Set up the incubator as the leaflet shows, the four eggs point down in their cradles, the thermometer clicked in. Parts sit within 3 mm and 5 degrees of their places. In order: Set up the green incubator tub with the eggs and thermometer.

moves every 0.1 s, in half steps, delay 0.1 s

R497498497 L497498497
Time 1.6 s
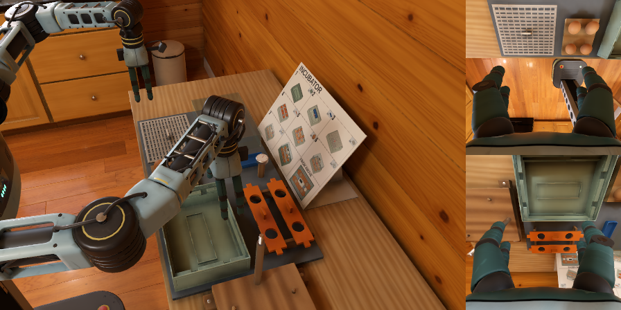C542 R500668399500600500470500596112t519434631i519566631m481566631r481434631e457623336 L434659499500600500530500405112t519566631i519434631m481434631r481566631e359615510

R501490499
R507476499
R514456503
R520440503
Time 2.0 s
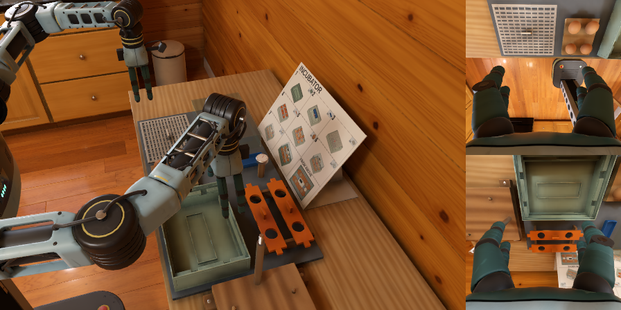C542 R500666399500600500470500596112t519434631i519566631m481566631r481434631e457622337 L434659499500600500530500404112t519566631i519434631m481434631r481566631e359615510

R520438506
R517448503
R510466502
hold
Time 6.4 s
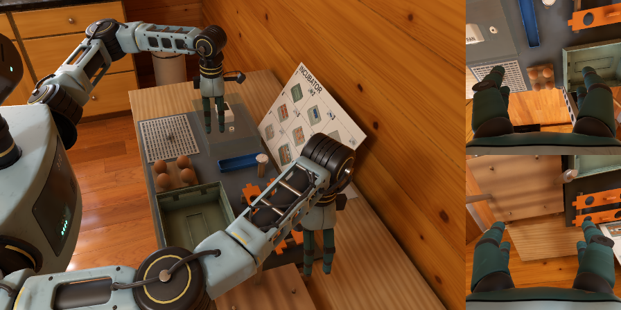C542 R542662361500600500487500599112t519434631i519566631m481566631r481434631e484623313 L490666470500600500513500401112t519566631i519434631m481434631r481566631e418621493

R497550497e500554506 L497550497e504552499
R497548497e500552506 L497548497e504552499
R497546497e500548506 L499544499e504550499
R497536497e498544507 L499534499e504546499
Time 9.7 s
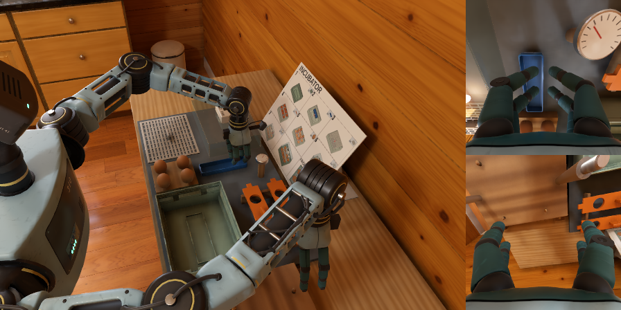C542 R542676361500600500487500599112t519434631i519566631m481566631r481434631e484637313 L508715479500600500530500405015t519516631i519485631m481485631r481516631e434642488

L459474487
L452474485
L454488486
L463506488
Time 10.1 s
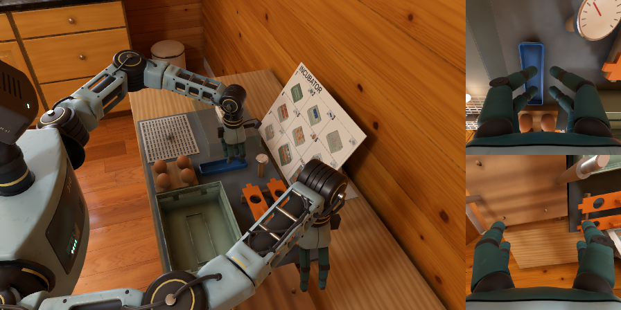C542 R542676361500600500487500599112t519434631i519566631m481566631r481434631e484637313 L503711477500600500530500405017t519517631i519483631m481483631r481517631e429641490

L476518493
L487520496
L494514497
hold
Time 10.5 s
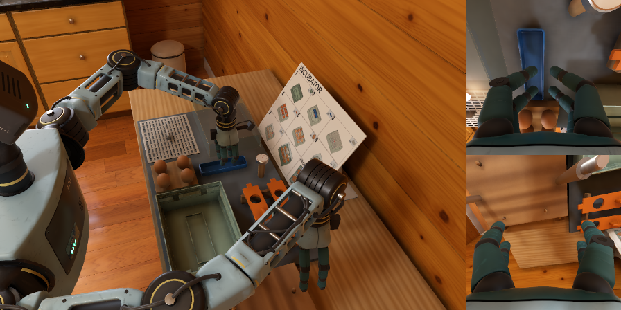C542 R542676361500600500487500599112t519434631i519566631m481566631r481434631e484637313 L499713476500600500530500405017t519517631i519483631m481483631r481517631e425642492

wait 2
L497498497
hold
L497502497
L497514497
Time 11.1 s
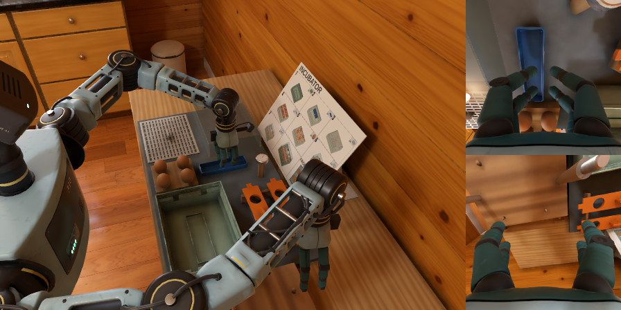C542 R542676361500600500487500599112t519434631i519566631m481566631r481434631e484637313 L499714476500600500530500405017t519517631i519483631m481483631r481517631e425643492

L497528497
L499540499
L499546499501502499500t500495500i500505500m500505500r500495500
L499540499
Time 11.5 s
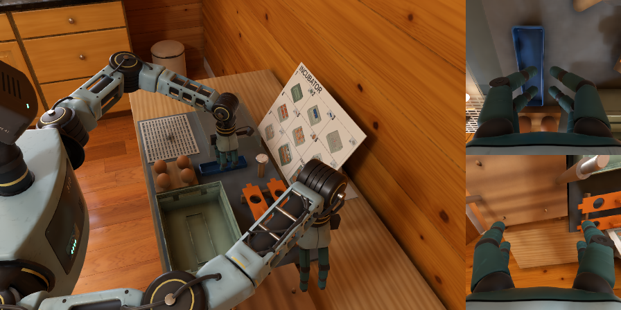C542 R542676361500600500487500599112t519434631i519566631m481566631r481434631e484637313 L499719476500600500530500405017t519517631i519483631m481483631r481517631e426644492

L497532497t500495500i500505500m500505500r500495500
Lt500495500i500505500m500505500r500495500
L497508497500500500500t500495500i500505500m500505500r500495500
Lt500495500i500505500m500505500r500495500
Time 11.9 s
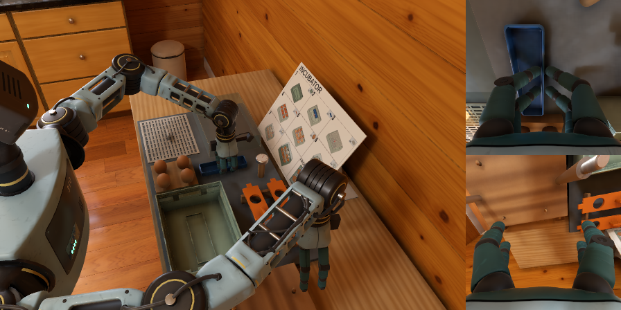C542 R542676361500600500487500599112t519434631i519566631m481566631r481434631e484637313 L499724476500600500529500404004t519510631i519490631m481490631r481510631e427645491

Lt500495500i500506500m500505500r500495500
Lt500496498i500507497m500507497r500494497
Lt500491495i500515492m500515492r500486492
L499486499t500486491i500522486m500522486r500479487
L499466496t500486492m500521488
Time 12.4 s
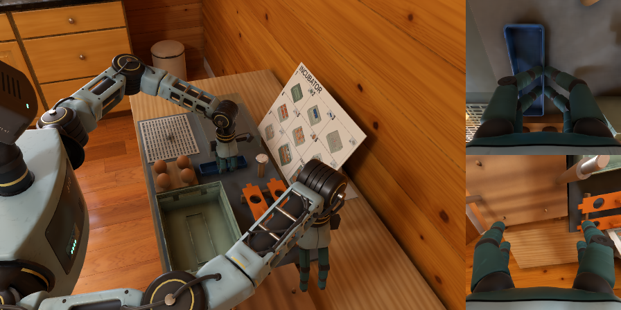C542 R542676361500600500487500599112t519434631i519566631m481566631r481434631e484637313 L499724476500600500529500404000t519507631i519493631m481493631r481507631e427645491

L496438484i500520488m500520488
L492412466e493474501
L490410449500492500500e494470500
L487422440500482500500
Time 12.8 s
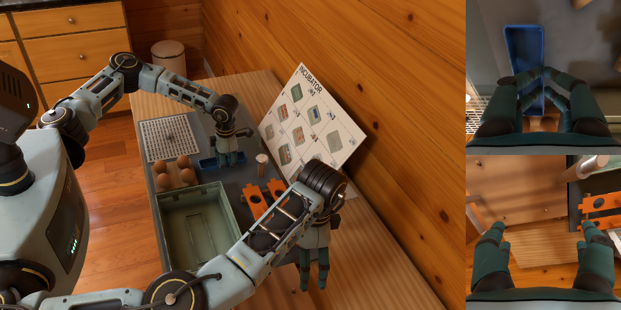C542 R542676361500600500487500599112t519434631i519566631m481566631r481434631e484637313 L498717474500600500529500404000t519506630i519493630m481493631r481507630e426643492

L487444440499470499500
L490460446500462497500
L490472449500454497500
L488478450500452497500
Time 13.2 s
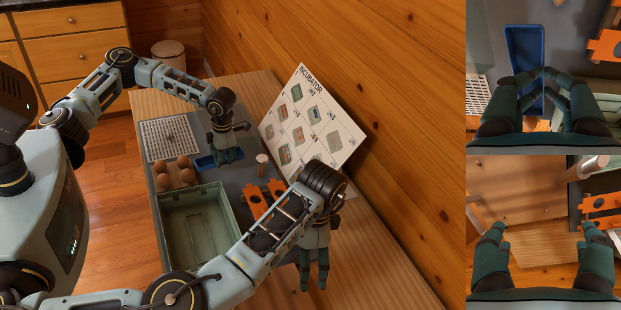C542 R542676361500600500487500599112t519434631i519566631m481566631r481434631e484637313 L497706465501600500542499409000t519506630i519493630m481493631r481507630e425640492

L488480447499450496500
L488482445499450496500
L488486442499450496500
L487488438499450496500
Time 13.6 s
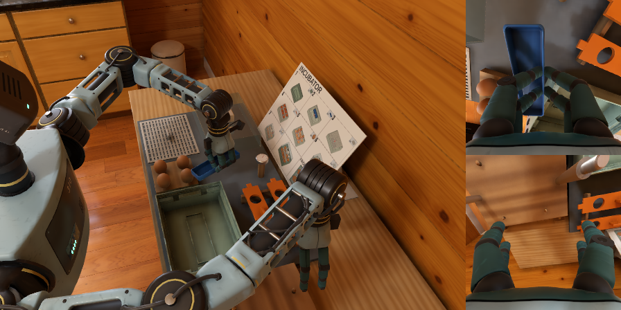C542 R542676361500600500487500599112t519434631i519566631m481566631r481434631e484637313 L495703457504600501565498424000t519506630i519493630m481493631r481507630e425639491

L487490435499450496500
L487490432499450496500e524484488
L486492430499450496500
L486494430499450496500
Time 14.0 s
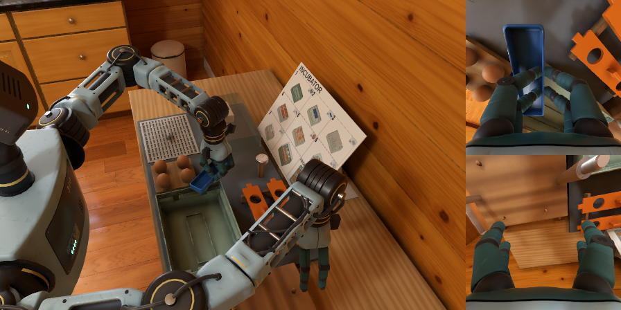C542 R542676361500600500487500599112t519434631i519566631m481566631r481434631e484637313 L493701447506600502583496445000t519506630i519493630m481493631r481507630e428638490

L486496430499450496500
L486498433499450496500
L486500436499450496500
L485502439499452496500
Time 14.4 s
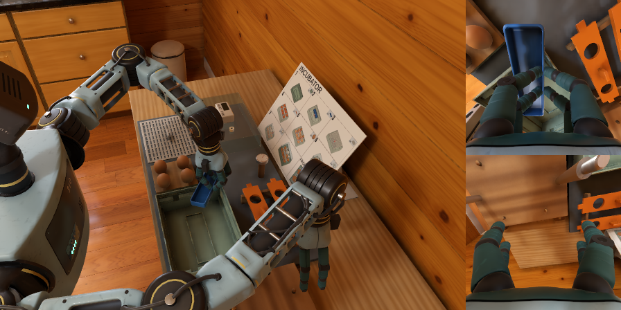C542 R542676361500600500487500599112t519434631i519566631m481566631r481434631e484637313 L491701436508600503595493470000t519506630i519493630m481493631r481507630e433635487

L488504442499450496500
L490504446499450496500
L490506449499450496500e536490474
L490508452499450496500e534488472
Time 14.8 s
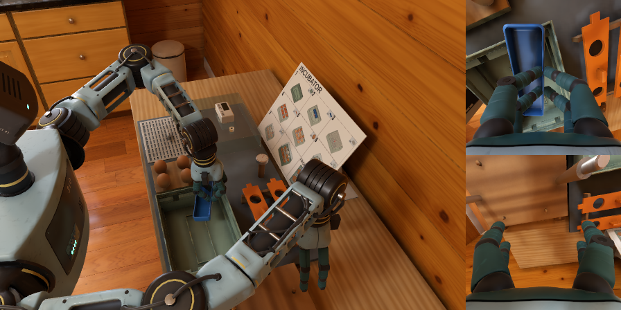C542 R542676361500600500487500599112t519434631i519566631m481566631r481434631e484637313 L490702427509599505600491498000t519506630i519493630m481493631r481507630e439634484

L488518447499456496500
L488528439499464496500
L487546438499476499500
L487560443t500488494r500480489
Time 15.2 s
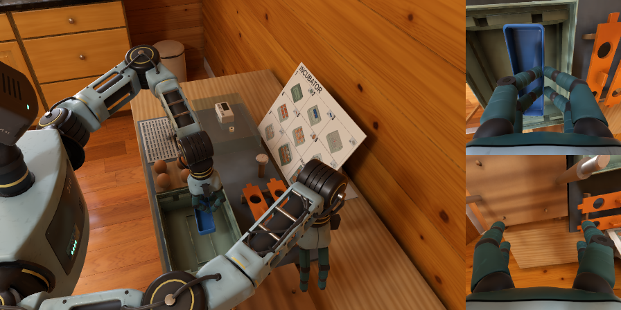C542 R542676361500600500487500599112t519434631i519566631m481566631r481434631e484637313 L488704419510599507597489523000t519506630i519493630m481493631r481507630e445633479

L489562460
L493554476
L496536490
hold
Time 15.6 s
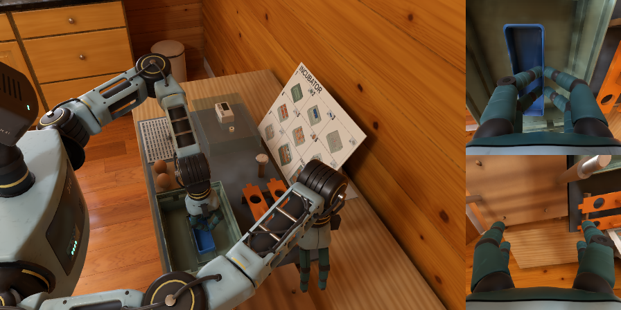C542 R542676361500600500487500599112t519434631i519566631m481566631r481434631e484637313 L487714411509599508595489529000t519506630i519493630m481493631r481507630e451636473

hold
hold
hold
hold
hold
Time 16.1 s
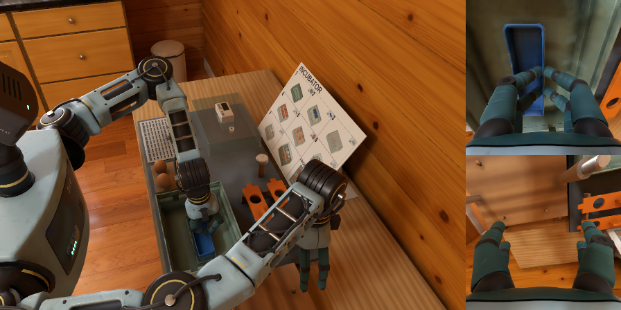C542 R542676361500600500487500599112t519434631i519566631m481566631r481434631e484637313 L487716411510599507595489528000t519506630i519493630m481493631r481507630e452637473

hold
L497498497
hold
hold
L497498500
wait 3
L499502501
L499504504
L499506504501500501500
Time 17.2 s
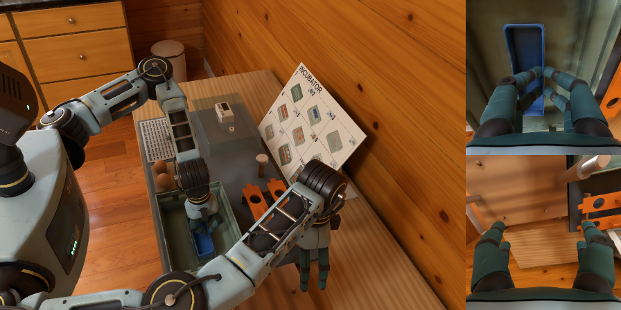C542 R542676361500600500487500599112t519434631i519566631m481566631r481434631e484637313 L486716411510599507595489528000t519506630i519493630m481493631r481507630e452637473

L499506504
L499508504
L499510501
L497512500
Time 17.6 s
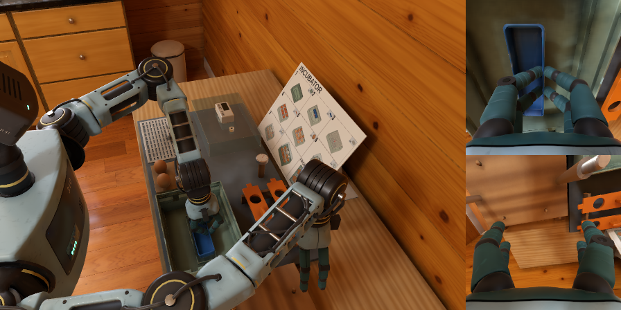C542 R542676361500600500487500599112t519434631i519566631m481566631r481434631e484637313 L487718412509599508595489528000t519506630i519493630m481493631r481507630e452638473

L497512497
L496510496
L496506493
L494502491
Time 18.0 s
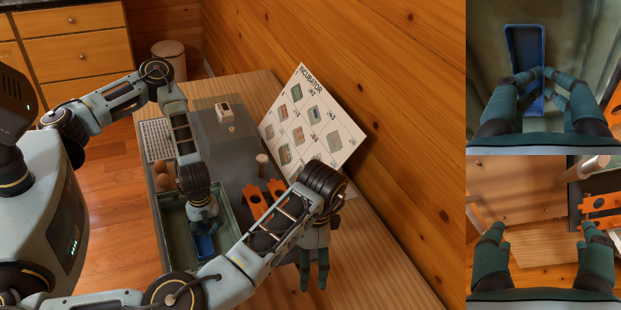C542 R542676361500600500487500599112t519434631i519566631m481566631r481434631e484637313 L486720412509599508595489528000t519506630i519493630m481493631r481507630e452639473

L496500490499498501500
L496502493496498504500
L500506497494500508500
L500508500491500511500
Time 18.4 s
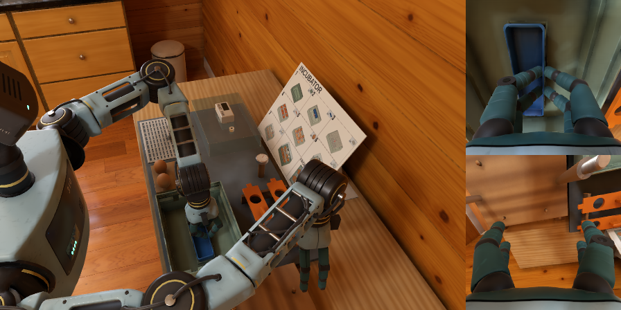C542 R542676361500600500487500599112t519434631i519566631m481566631r481434631e484637313 L486720410508599507595491529000t519507630i519493630m481493631r481507630e453639472

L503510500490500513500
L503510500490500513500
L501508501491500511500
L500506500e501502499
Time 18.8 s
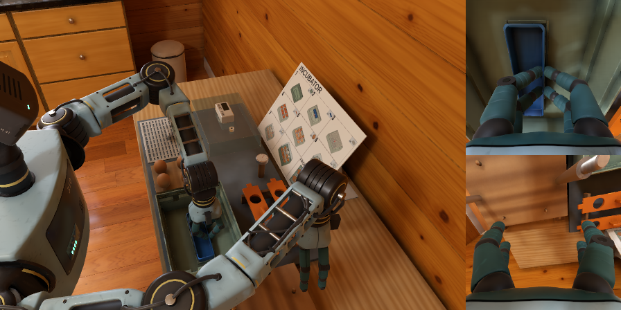C542 R542676361500600500487500599112t519434631i519566631m481566631r481434631e484637313 L486722411501600502596499529000t519507630i519493630m481493631r481507630e452641473

L500506500
hold
hold
hold
Lt500492496i500514493m500514492r500487493
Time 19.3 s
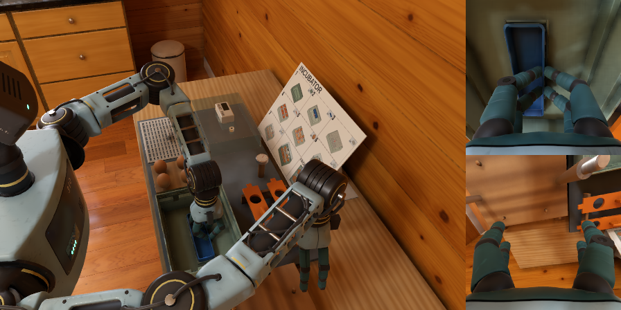C542 R542676361500600500487500599112t519434631i519566631m481566631r481434631e484637313 L487723411498600500596502529000t519507630i519493631m481493630r481507630e452641474

Lt500498500i500503499m500503499r500497499
Lt500502500i500498500m500499500r500502500
Lt500503500i500497500m500497500r500504500
Lt500504500i500496500m500496500r500504500
Lt500503500
Li500498500m500497500r500502500
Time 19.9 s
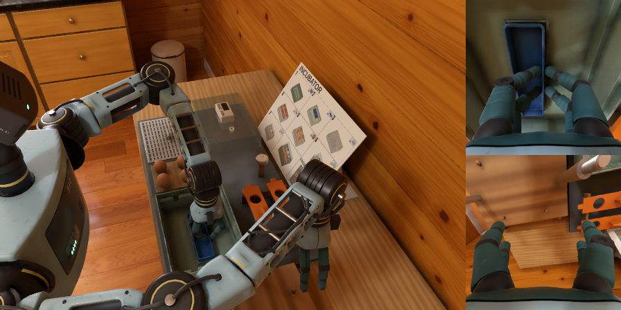C542 R542676361500600500487500599112t519434631i519566631m481566631r481434631e484637313 L487723411498600500596502529005t519511631i519489631m481490631r481511631e452641473

Li500498500
L497494500m500498500
L497478500i500499500m500499500
L496456507t500501500r500501500
L488434525i500499500m500499500
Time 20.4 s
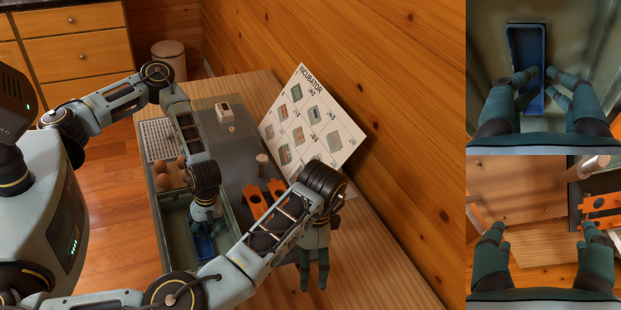C542 R542676361500600500487500599112t519434631i519566631m481566631r481434631e484637313 L486721411498600500596502529008t519512631i519487631m481487631r481512631e452641474

L479422551t500506500i500495500m500495500r500505500
L467426581r500505500
L457438605
L450456624
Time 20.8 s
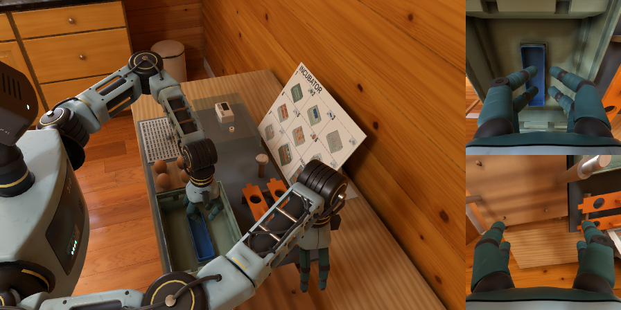C542 R542676361500600500487500599112t519434631i519566631m481566631r481434631e484637313 L483710420499600500596501529017t519517631i519483631m481483631r481516631e444637480

L445470631
L444480632
L444486632
L444490632503500500500
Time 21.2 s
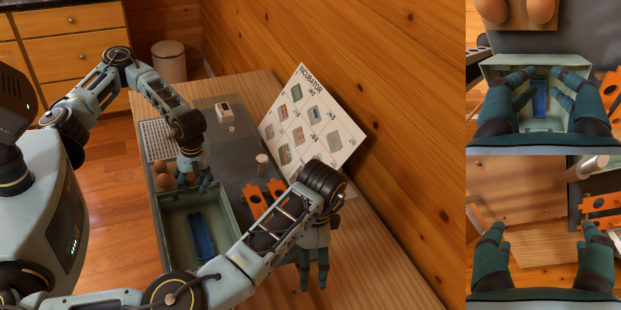C542 R542676361500600500487500599112t519434631i519566631m481566631r481434631e484637313 L475705441499600499596501529019t519518631i519482631m481482631r481517631e423640492

L444494635
L444498635
L444500635
L443502633e397546485
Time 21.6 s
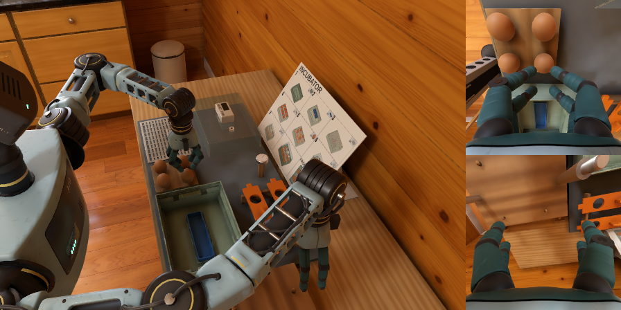C542 R542676361500600500487500599112t519434631i519566631m481566631r481434631e484637313 L467704463500600499596500529019t519518631i519482631m481482631r481517631e401647496

L444504635
L443506633
L444508635
L441510635503498500500
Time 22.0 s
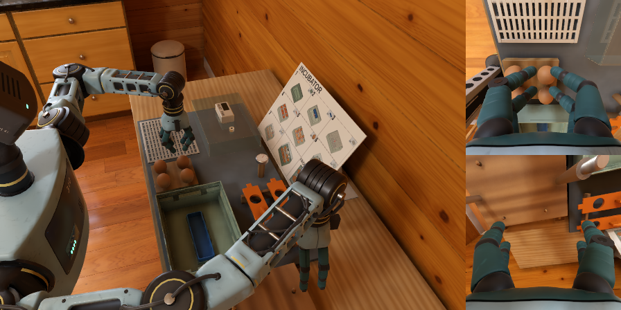C542 R542676361500600500487500599112t519434631i519566631m481566631r481434631e484637313 L459704484500600499596500529019t519518631i519482631m481482631r481518631e384654494

L443514633e454520481
L444518632e466514485
L447522626503500500500e479512490
L451530611e489506494
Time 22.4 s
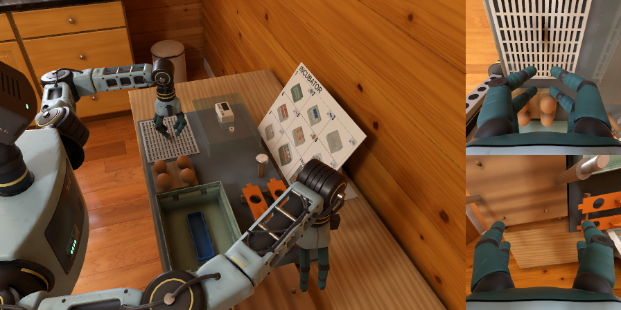C542 R542676361500600500487500599112t519434631i519566631m481566631r481434631e484637313 L451707506500600499596500530019t519518631i519482631m481482631r481518631e376657491

L460534588
L474536559
L484532532
L493522513
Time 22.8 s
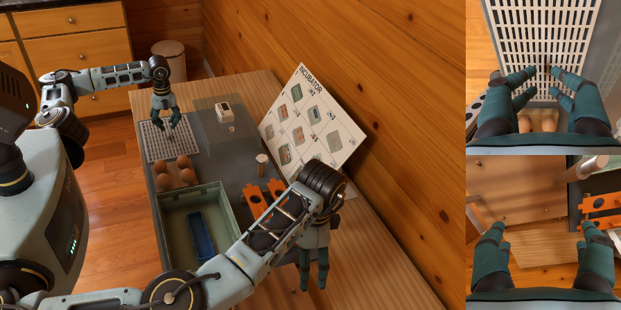C542 R542676361500600500487500599112t519434631i519566631m481566631r481434631e484637313 L445712520500600499596500529019t519518631i519482631m481482631r481518631e374658490

hold
hold
hold
hold
L497510497
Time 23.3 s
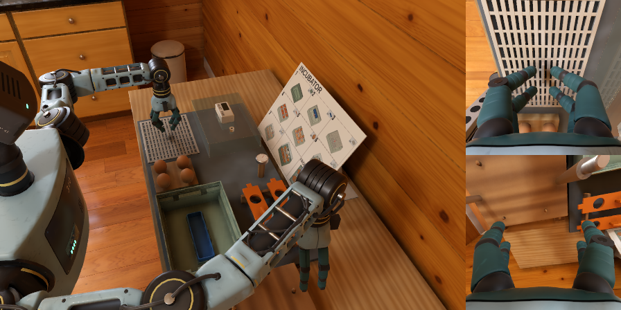C542 R542676361500600500487500599112t519434631i519566631m481566631r481434631e484637313 L445715521500600500596500530019t519518631i519482631m481482631r481518631e374658490

L497524497t500496500i500504500m500504500r500496500
L497538497
L497544497i500504500m500504500
L497540497t500496500i500504500m500504500r500496500e503506500
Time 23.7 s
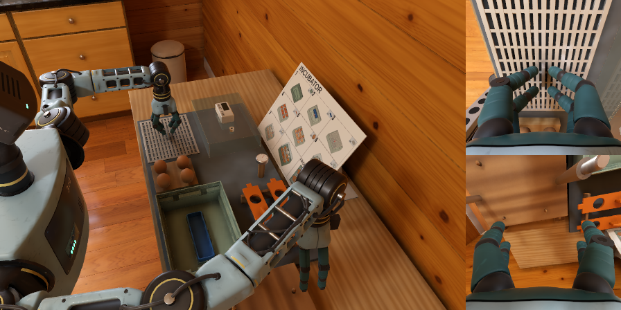C542 R542676361500600500487500599112t519434631i519566631m481566631r481434631e484637313 L444719521500600500596500529013t519515631i519485631m481485631r481515631e374657490

L497532497i500504500m500504500r500496500
Lt500496500i500504500m500504500r500496500
L499508499t500496500i500504500m500504500r500496500
Lt500496500i500504500m500504500r500496500
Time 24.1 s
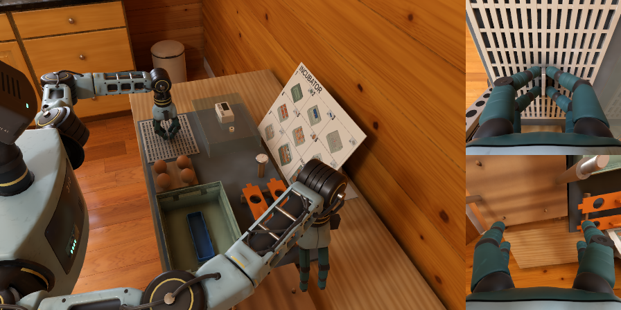C542 R542676361500600500487500599112t519434631i519566631m481566631r481434631e484637313 L444724521500600500596500530005t519511631i519490631m481490631r481511631e375658490

Lt500501500i500501500m500501500r500499500
Lt500495497i500510495m500510495r500491495
Lt500488494i500519490m500519490r500482490
L499490499t500484492i500524486m500524486r500476486
L499470496t500486493m500522487r500477487
